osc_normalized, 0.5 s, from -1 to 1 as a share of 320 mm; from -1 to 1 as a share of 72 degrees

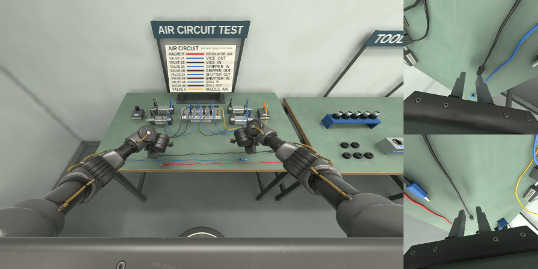R 604 -312 49, 24 -56 -80, 96 1 29, 25. L 582 308 43, 28 54 -79, -94 -2 -35, 25. Base. Head 0 52. Camera 127 0 775, 62 0 -78, 0 -100 0

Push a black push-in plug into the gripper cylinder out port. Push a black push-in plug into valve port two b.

[-0.025, -0.221, -0.020, -0.203, 0.175, 0.119, 0.55, -0.045, -0.079, 0.000, 0.211, 0.229, -0.063, 0.55, 0.000, 0.000, 0.000, 0.000, 0.000]
